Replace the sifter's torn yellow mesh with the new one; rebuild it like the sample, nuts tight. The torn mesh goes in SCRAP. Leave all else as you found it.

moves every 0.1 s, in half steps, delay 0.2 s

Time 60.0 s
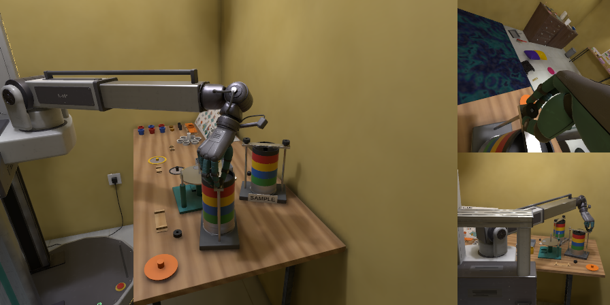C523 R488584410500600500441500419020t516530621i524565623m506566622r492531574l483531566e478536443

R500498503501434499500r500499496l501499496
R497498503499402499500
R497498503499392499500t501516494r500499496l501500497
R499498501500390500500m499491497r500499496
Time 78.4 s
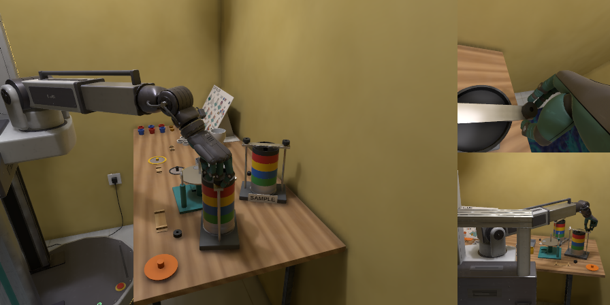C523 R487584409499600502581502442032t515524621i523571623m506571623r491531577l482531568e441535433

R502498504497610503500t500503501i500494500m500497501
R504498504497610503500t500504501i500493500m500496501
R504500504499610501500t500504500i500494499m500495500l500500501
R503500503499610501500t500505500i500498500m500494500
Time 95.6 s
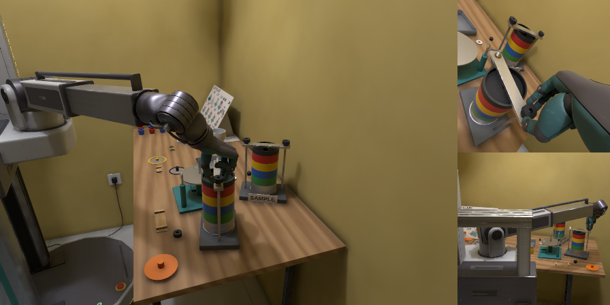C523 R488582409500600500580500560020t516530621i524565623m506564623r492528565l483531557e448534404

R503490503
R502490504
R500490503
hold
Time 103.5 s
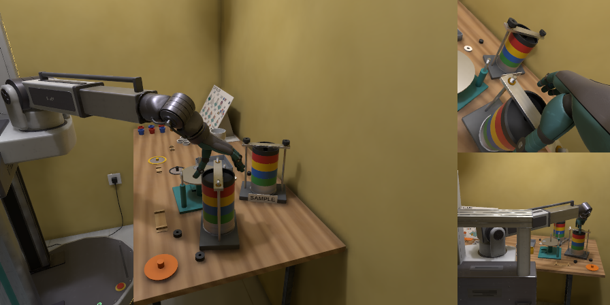C523 R487588429500600500590500543093t515481619i521612614m504612620r487612616l472607595e442539426

R501512501t500505503i500490504m500495501r500495501
R501510501t500507502i500496501m500496500r500496500
R501510501t500509502i500501500m500499500r500497500
R501508501t500501500i500499500r500496500
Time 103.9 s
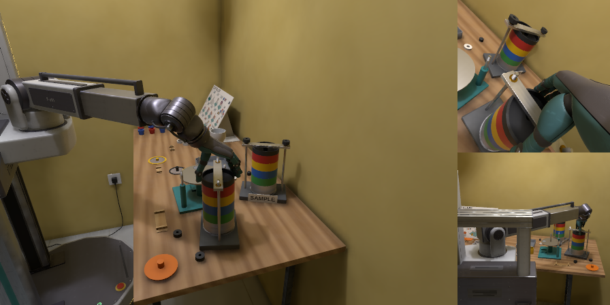C523 R487591429500600500590500543093t515488621i521600620m504600623r488601620l472599600e442541426

Rt500506501i500494501m500498500r500496500l500497502
Rt500511502i499489503m500495501l500495502
Rt500514502
Rm500495501r500498500
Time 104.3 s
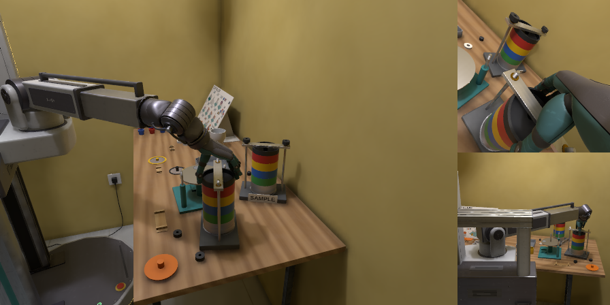C523 R487592429500600500590500543093t515490622i521600620m504600623r488597620l472598601e442543426

hold
Rt499514502
R501500501r500498500
R501496501
R500492503
R500488503
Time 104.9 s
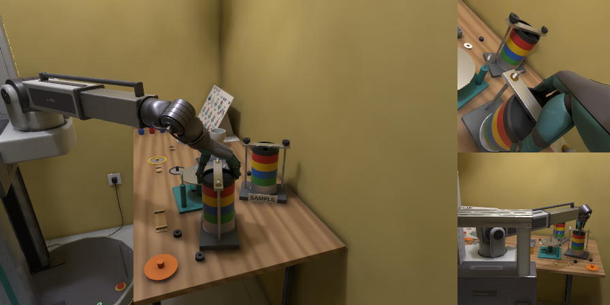C523 R487592429500600500590500543093t515490622i521600620m504599623r487596619l472594602e442542426

R501486501
R501486501
R500486503
R500488503
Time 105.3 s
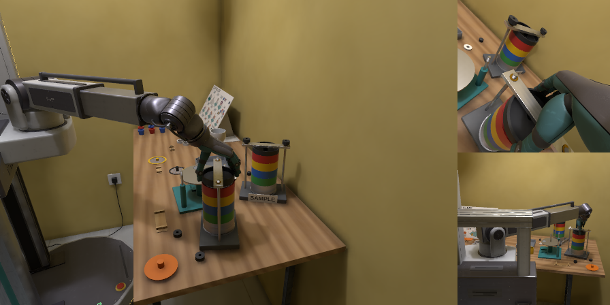C523 R487589429500600500590500543093t515490622i521599620m504599623r487595619l472594602e442541426

R501488501
R501488501
R501486501
R502486504
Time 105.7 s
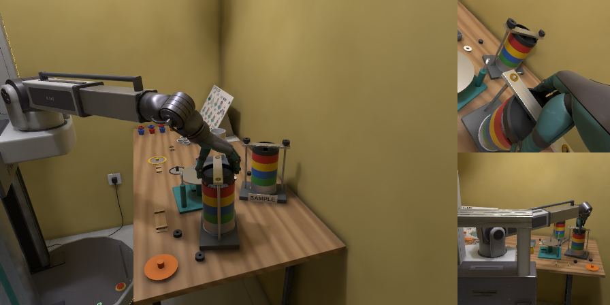C523 R487587429500600500590500543093t515490622i521599620m504599623r487595619l472594602e442539426

R502490504
hold
hold
hold
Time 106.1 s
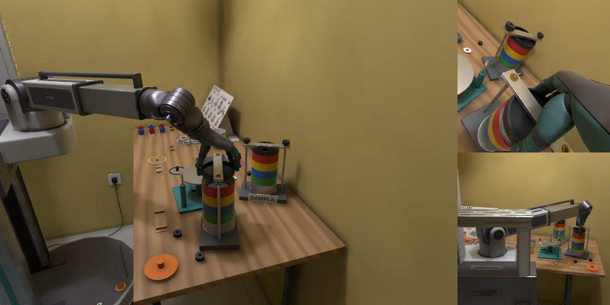C523 R487585429500600500590500543093t515490622i521599620m504599623r487595619l472594602e442537426

R499476504500498500500
R496454510t498514502r501498500
R490448526500494500500
R483452544500486500500
R473468564499480501500
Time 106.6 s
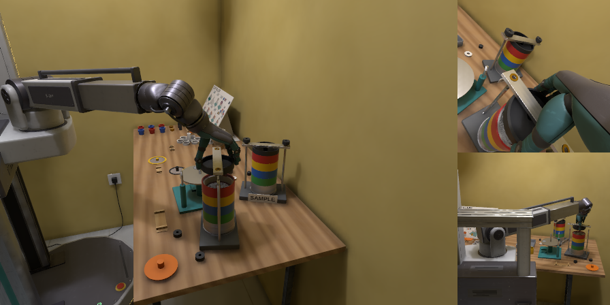C523 R487579430500600500590500544093t514490622i521599620m504599623r487595619l472594602e442533427

R464488580499476501500
R460506587500474500500
R457518588501474501500
R456526586501474501500t501514502
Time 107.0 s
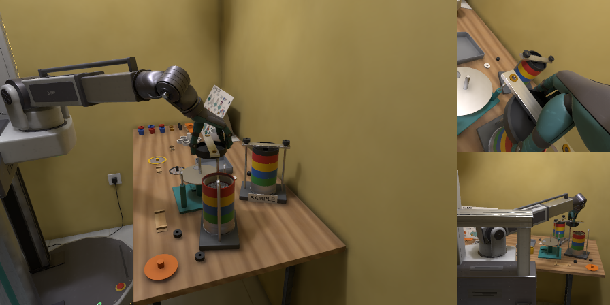C523 R480574444500600499582501557093t514490622i521599620m504599623r487595619l472594602e438527436

R455530583500472500500
R454534585500472500500
R451536585501472501500
R447538584501470501500
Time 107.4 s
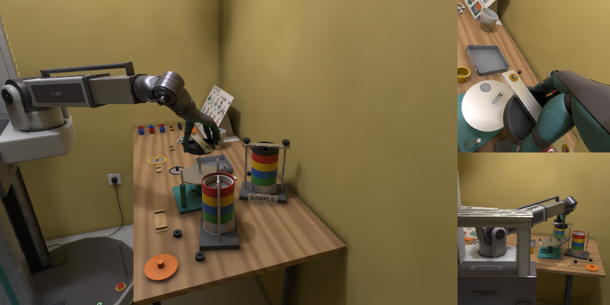C523 R470580463500600499569501573093t514490622i521599620m504599623r487595619l472594602e432531449

R442538580501468501500
R438536576501468501500
R436536572501470501500
R434538565501468501500
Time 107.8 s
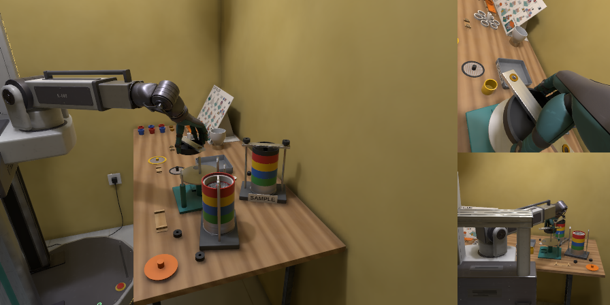C523 R458588480500600500550500586093t515490622i521599620m504599623r487595619l472594602e425539462

R430542558501466501500
R429546550500464500500
R432550541499462501500
R440554532500462503500
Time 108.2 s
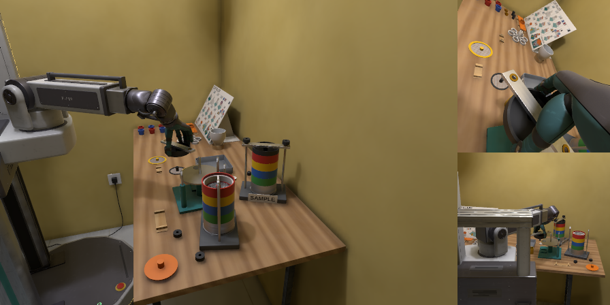C523 R443597494500600500528500596093t515490622i521599620m504599623r487595619l472594602e416546472

R446560522501462501500
R455566514501462501500
R462570509500462503500
R469578502499462501500
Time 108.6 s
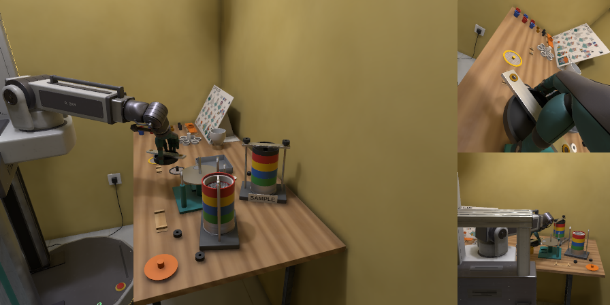C523 R430609500500600500499500600093t515490622i521599620m504599623r487595619l472594602e410555478

R473582500500464500500
R479584497500468500500
R486582495499474501500
R494562498499484501500
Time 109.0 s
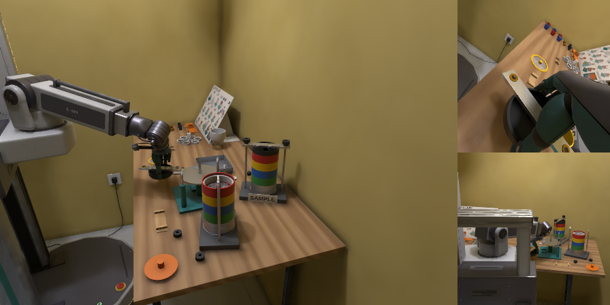C523 R423627500500600500472500596093t515490622i521599620m504599623r487595619l472594602e410569480

R499538501
R500516500
hold
hold
